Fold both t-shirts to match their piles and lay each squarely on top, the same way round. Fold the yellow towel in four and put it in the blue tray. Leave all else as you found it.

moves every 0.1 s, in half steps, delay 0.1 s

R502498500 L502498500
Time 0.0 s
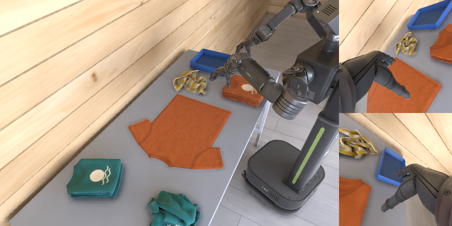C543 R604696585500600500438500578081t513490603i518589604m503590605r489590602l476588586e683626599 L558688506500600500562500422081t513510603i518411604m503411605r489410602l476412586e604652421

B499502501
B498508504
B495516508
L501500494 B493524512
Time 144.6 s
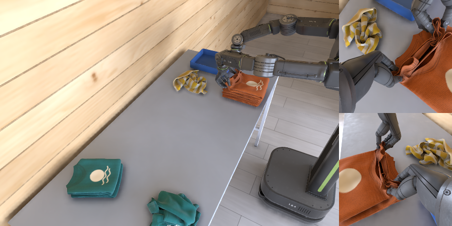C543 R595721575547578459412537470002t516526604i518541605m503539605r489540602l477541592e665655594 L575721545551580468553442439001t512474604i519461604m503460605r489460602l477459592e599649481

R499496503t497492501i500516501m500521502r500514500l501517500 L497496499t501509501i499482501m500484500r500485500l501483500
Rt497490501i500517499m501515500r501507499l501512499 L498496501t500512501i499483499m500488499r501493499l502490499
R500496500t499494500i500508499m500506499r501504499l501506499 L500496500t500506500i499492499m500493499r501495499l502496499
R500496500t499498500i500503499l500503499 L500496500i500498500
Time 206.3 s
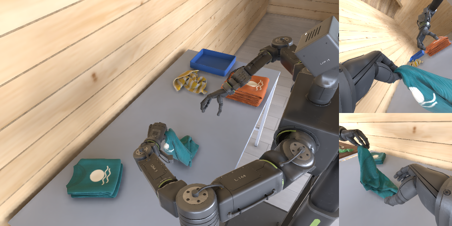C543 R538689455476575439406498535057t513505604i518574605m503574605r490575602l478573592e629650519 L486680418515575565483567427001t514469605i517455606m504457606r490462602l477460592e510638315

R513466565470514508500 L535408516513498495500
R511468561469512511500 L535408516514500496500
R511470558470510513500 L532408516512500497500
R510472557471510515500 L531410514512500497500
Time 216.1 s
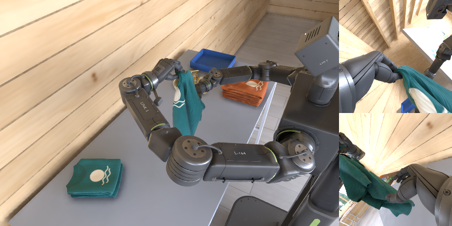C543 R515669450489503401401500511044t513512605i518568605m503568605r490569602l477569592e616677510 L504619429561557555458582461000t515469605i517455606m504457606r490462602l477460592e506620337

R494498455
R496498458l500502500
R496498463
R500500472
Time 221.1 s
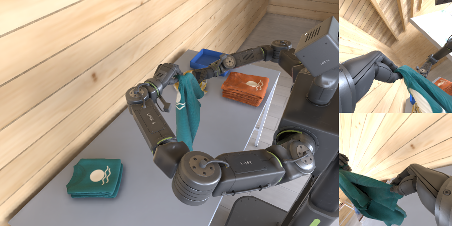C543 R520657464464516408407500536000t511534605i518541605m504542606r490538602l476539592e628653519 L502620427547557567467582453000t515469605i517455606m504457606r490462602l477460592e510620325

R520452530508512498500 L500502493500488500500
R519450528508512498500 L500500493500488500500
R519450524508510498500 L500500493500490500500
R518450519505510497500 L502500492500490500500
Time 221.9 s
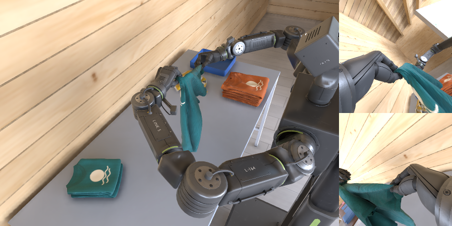C543 R525642473454524414412501548000t511534605i518541605m504542606r490538602l476539592e638637519 L502621425538557573474582449000t515469605i517455606m504457606r490462602l477460592e512621319

R511470507
hold
R504492500
hold
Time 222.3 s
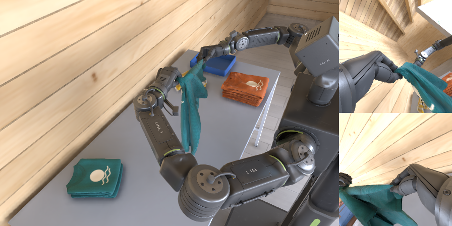C543 R526637475451526417414500551000t511534605i518541605m504542606r490538602l476539592e640635518 L501621425535557574475582448000t515469605i517455606m504457606r490462602l477460592e513622317

hold
hold
hold
hold
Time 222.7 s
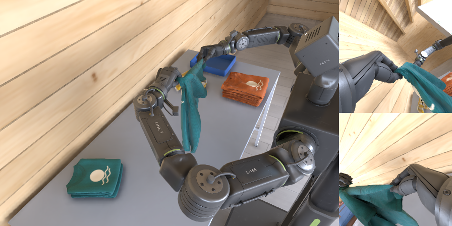C543 R527637475451526417414500551000t511534605i518541605m504542606r490538602l476539592e640635518 L501622425535557574475582448000t515469605i517455606m504457606r490462602l477460592e513622317

hold
hold
hold
hold
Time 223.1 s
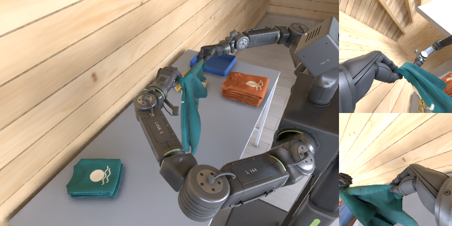C543 R527637475451526417414500551000t511534605i518541605m504542606r490538602l476539592e640635518 L501621425535557574475582448000t515469605i517454606m504457606r490462602l477460592e513622317

hold
hold
hold
hold
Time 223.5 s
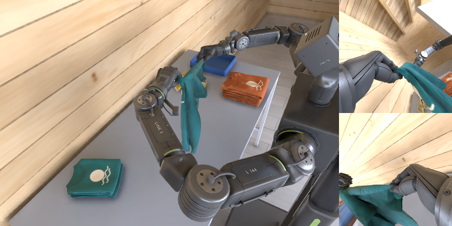C543 R527637475451526417414500551000t511534605i518541605m504542606r490538602l476539592e640635518 L501621425535557574475582448000t515469605i517454606m504457606r490462602l477460592e513622317

hold
hold
hold
hold
hold
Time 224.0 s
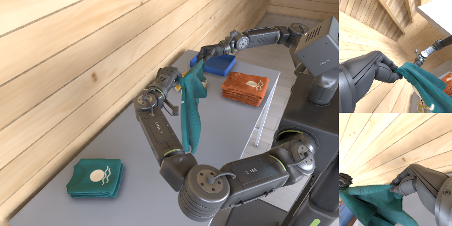C543 R527637475451526417414500551000t511534605i518541605m504542606r490538602l476539592e640635518 L501621425535557574475582448000t515469605i517455606m504457606r490462602l477460592e513622317

hold
R502486496504500500500 L502506499500498500500
R500472493510500501500 L504514500
R498460489516502500500 L506522503500496500500
R496454486519502500500 L506528503500494500500
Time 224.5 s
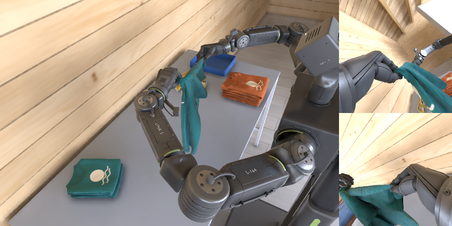C543 R526634475451529418414498551000t511534605i518541605m504542606r490538602l476539592e640634518 L502623425535557574476582448000t515469605i517455606m504457606r490462602l477460592e513622317

R494450482522502501500 L508530505500494500500
R493446481523502503500 L509532507500494500500
R492444479524502502500e477456493 L511532510500494500500
R492442479524502502500 L512534512500492500500
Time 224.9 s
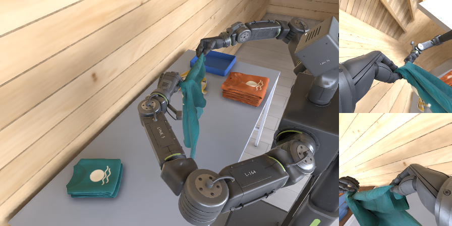C543 R525627472450538422414492551000t511534605i518541605m504542606r490538602l476539592e637629518 L502628427532557575478582447000t515469605i517455606m504457606r490462602l477460592e513624316

R491440477524502502500 L512532512500492500500
R490440476524502502500 L513532513500492500500
R488442472526504501500 L511530514500492500500
R487442470526504501500 L515530517
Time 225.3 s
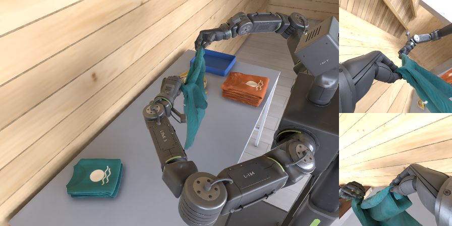C543 R523618469449548428415484550000t511534605i518541605m504542606r490538602l476539592e634622516 L504633429529557577480582447000t515469605i517455606m504457606r490462602l477460592e512627315

R487444470525506504500 L515530517498494501500
R489446469525506504500 L516528519498494501500
R489448469524506502500 L517526520500492500500
R488450468523504503500 L517524520500492500500
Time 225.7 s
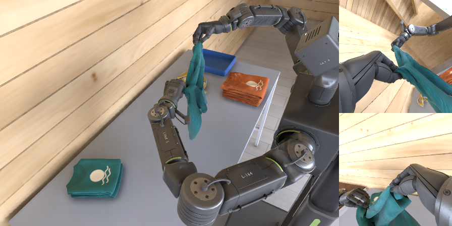C543 R521609465447557438417476550000t511534605i518541605m504542606r490538602l476539592e628615514 L506638432526558577482582445000t515469605i517455606m504457606r490462602l477460592e511629316

R486452469523504503500e470452473 L517522520
R486456469520504502500 L517520520500494500500
R487460470520504502500 L517518520500494500500
R490466471517504501500 L515516517
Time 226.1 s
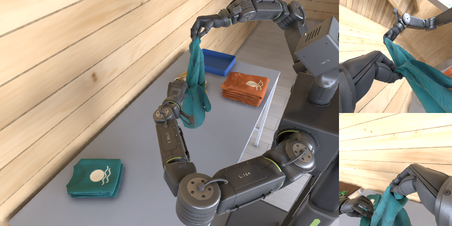C543 R518602460445564446418470548000t511534605i518541605m504543606r490538602l476539592e624607510 L508642436524557578484582445000t514469605i517455606m504457606r490462602l477460592e510631318

R493476481 L512512512
hold
hold
L503498501
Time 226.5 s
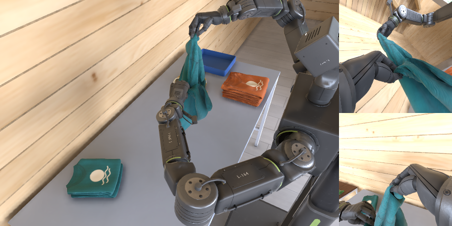C543 R516599457444567451419466547000t511534605i518541605m504543606r490538602l476539592e621603507 L509644438522557579485582445000t514469605i517454606m504457606r490462602l477460592e509633319

hold
hold
Lt502469484i498520491m500509495r500498500l499498501
L502500499t500488494i500501499m500495499r499488502l496489502
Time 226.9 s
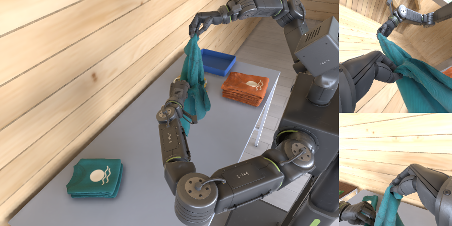C543 R516599458444567451419466547000t511534605i518541605m504543606r490538602l476539592e621603507 L509644438522557579485582445000t514469605i517454606m503457606r490462602l477460592e509633319

Lt498513500i500482501m500476502r498472502l498474502
Lt498525500i499478500m502473500r499469500l501471499
Lt498529500i499477498m502480499r501479498l503478498
Lt499517499i500487497m501489497l503491498
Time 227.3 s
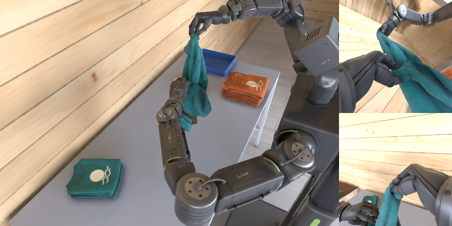C543 R516599458444567451419466547000t511534605i518541605m504543606r490538602l476539592e621603507 L509644438522557579485582445036t513484605i518436607m503435607r488433604l475433593e509633319

Lt500506499i500494498m500495499r501497499l501496499
Li500499500
Lt500499500
hold
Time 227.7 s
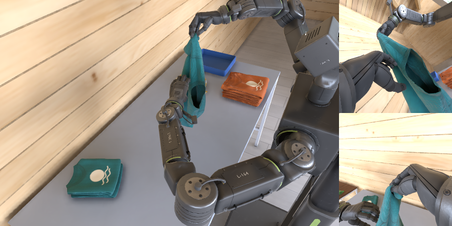C543 R516599458444567451419466547000t511534605i518541605m504543606r490538602l476539592e621603507 L509644438522557579485582445054t513494604i518427605m503428605r489428602l476427592e509633319

hold
hold
hold
hold
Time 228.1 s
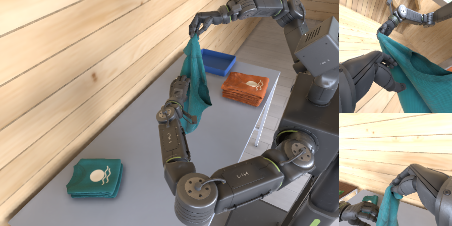C543 R516599458444567451419466547000t511534605i518541605m504543606r490538602l476539592e621603507 L509644438522557579485582445053t512493604i517428606m503428605r489428602l476426592e509633319

hold
hold
hold
hold
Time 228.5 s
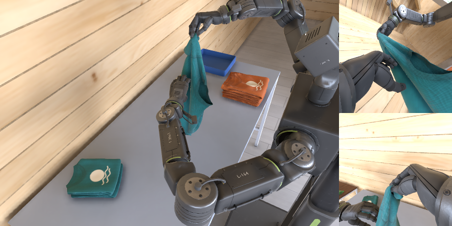C543 R516599458444567451419466547000t511534605i518541605m504543606r490538602l476539592e621603507 L509644438522557579485582445053t512493604i517428606m503428605r489428602l476426592e509633319

hold
hold
L499498491498498497500
L491500477492496491500e511480484
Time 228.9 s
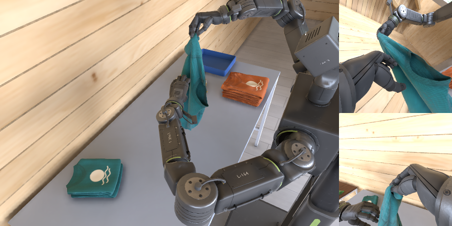C543 R516599458444567451419466547000t511534605i518541605m504543606r490538602l476539592e621603507 L509644438522557579485582445053t512493604i517428606m503428605r489428602l476426592e509633319

L483502459486494485500
L476506447481492479500
L473508442477490477500
L473508442475490473500
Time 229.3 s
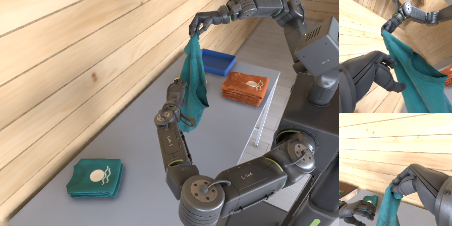C543 R516599458444567451419466547000t511534605i518541605m504543606r490538602l476539592e621603507 L506645431525561575494578438053t512493604i517428606m503428605r489428602l476426592e512630315

L475512445477490469500
L477516449481490465500e520504467
L477520449487490461500e517522467
L475522450491490457500e516532468
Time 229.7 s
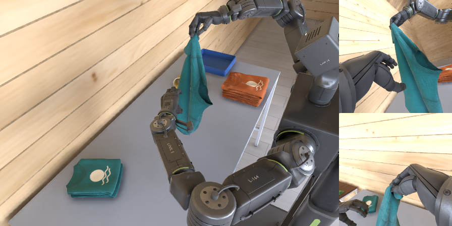C543 R516599458444567451419466547000t511534605i518541605m504543606r490538602l476539592e621603507 L502647423532565569511570430053t512493604i517428606m503428605r489428602l476426592e516627309

L476526447492490456500e517532469
L477530449491490454500e517536469
L478534450491490454500e516536472
L478536450491490454500e515538475
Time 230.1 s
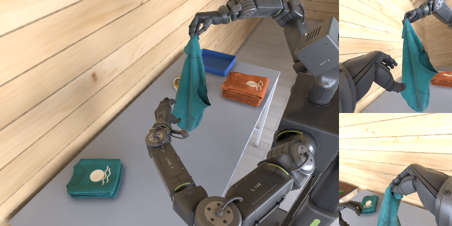C543 R516599457444567451419466547000t511534605i518541605m504543606r490538602l476539592e621603507 L498651414544558569531562428053t512493604i517428606m503428605r489428602l476426592e519632304

L479540452493488453500
L480542454493488453500
L482544457493488453500
L484546461491490454500
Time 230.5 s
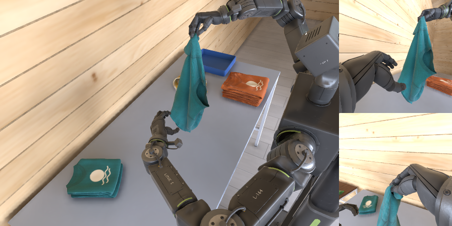C543 R516599457444567451419466547000t511534605i518541605m504543606r490538602l476539592e621603507 L494658407553548570551548428053t512493604i517428606m503428605r489428602l476426592e522638299

L486548464492490456500
L488550468492490456500
L490552471493490457500
L492552475494490459500
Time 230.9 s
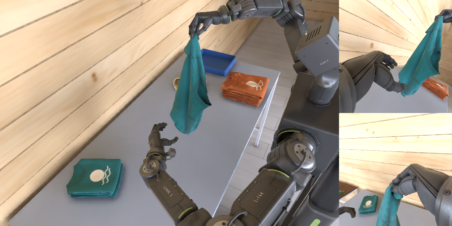C543 R516599457444567451419466547000t511534605i518541605m504543606r490538602l476539592e621603507 L492665401560536571565530430053t512493604i517428606m503428605r489428602l476426592e524640297

L495550480494492462500
L497550483494492462500
L499548487493492465500e497514499
Re496504500 L499546491495492468500e498518501
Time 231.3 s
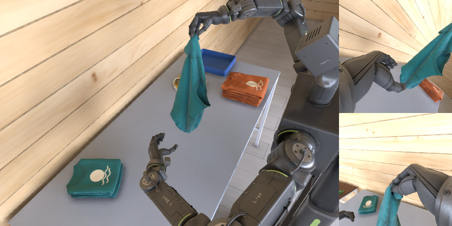C543 R516599457444567451419466547000t511534605i518541605m504543606r490538602l476539592e621603507 L490673397563525573573512433053t512493604i517428606m503428605r489428602l476426592e524642296

L501538495496494474500
L502524496497496483500
hold
hold
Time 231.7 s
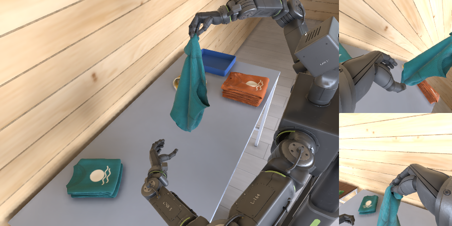C543 R516599457444567451419466547000t511534605i518541605m504543606r490538602l476539592e620603507 L490679396564517575576501435053t512493604i517428606m503428605r489428602l476426592e524645296

hold
hold
hold
hold
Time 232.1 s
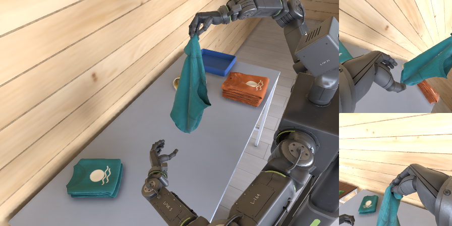C543 R516599457444567451419466547000t511534605i518541605m504543606r490538602l476539592e620603507 L490679396564517575576500435053t512493604i517428606m503428605r489428602l476426592e524645296

hold
hold
hold
hold
hold
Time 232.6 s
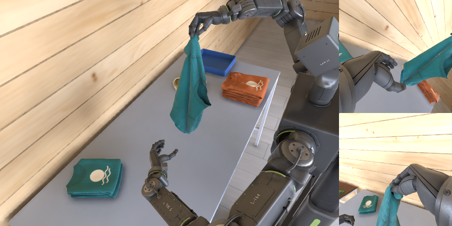C543 R516599457444567451419466547000t511534605i518541605m504543606r490538602l476539592e620603507 L490679396564517575576500435053t512493604i517428606m503428605r489428602l476426592e524645296

hold
hold
hold
hold
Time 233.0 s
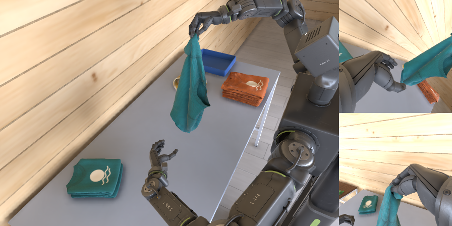C543 R516599457444567451419466547000t511534605i518541605m504543606r490538602l476539592e620603507 L490679396564517575576500435053t512493604i517428606m503428605r489428602l476426592e524645296

hold
hold
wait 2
R501498502501502502500 L506500503500494500500
R499498503501504502500 L510500506502488499500
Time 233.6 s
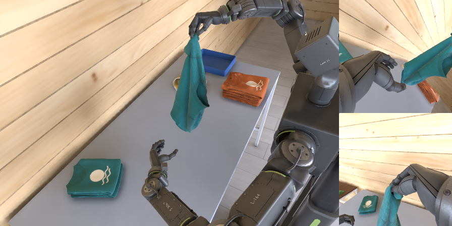C543 R516599457444567451419466547000t511534605i518541605m504543606r490538602l476539592e620603507 L490679396564517575576500435053t512493604i517428606m503428605r489428602l476426592e524645296

R498498504500506500500 L514502508503484498500
R496498505500508500500 L517502509506482499500
R494498506500508500500 L518502510506480499500
R492500507500508500500 L516502511506478499500
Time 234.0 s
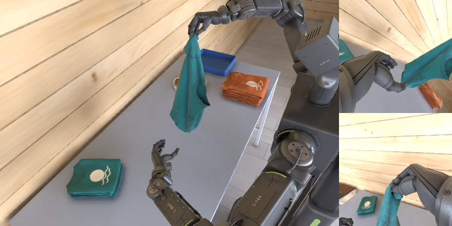C543 R515599458442567453420466550000t511534605i518541605m504543606r490538602l476539592e620602506 L492680398558515580581500441053t512493604i517428606m503428605r489428602l476426592e526646295

R492500507500510500500 L517504513505476497500
R492498507500510500500 L518504515505476497500
R492498507500510500500e494486490 L521504516505474497500
R492498507501510502500 L522504517505474497500
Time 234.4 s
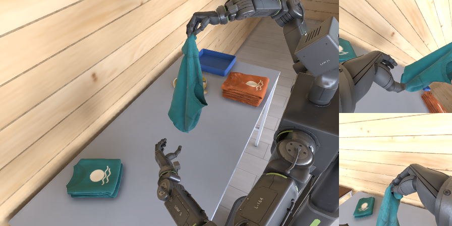C543 R514599459440567456423466554000t511534605i518541605m504543606r490538602l476539592e619601506 L493680400548512587588501452053t512493604i517428606m503428605r489428602l476426592e528647293

R491498505501510502500 L521504520505474497500
R491498505501510502500 L522504522505474497500
R491500508500510500500 L520504523505472497500
R491500508500510500500 L520506523505472497500
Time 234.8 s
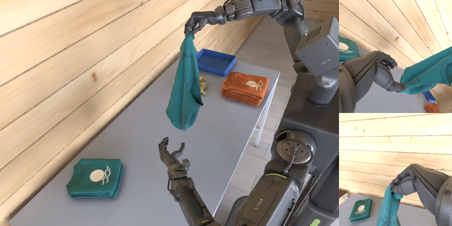C543 R512599460438567459426466557000t511534605i518541605m504543606r490538602l476539592e618599504 L496681403535508593594501465053t512493604i517428606m503428605r489428602l476426592e529648293

R491498508500510500500 L520506526505470497500
R491498508500512500500 L520506526505470497500
R491498508500512500500 L518506527503470498500
R491498505500510500500 L519504528502470499500
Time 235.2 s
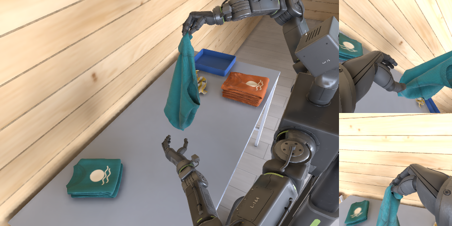C543 R509599462436567463429466562000t511534605i518541605m504543606r490538602l476539592e616598503 L499681407520504598598501480053t512493604i517428606m503428605r489428602l476426592e526650295

R491498505500510500500 L517504532500472500500
R491498505500510500500 L516504535499472498500
R491498508500510500500 L514504536499472498500
R491498508501510502500 L513502539500474500500
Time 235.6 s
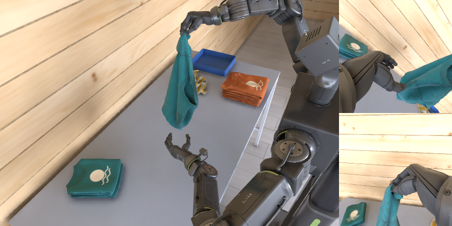C543 R507599462434567466433466566000t511534605i518541605m504543606r490538602l476539592e614597501 L500682412504503600600500496053t512493604i517428606m503428605r489428602l476426592e520652301

R492500507501510502500 L512500540500474500500
R493500504500510500500 L510502541498476501500
R493498504500508500500 L509502539498476501500
R494498506500508500500 L509500539500478500500
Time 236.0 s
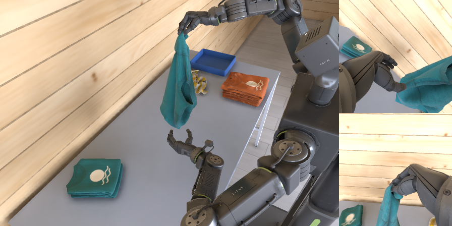C543 R505599464432567470436466569000t511534605i518541605m504543606r490538602l476539592e613596500 L501682418490503599599500510053t512493604i517428606m503428605r489428602l476426592e513656312

R496498505500508500500 L508500537500480500500
R496498505 L507500535500482500500e481536562
L505500525500486500500
R500498500
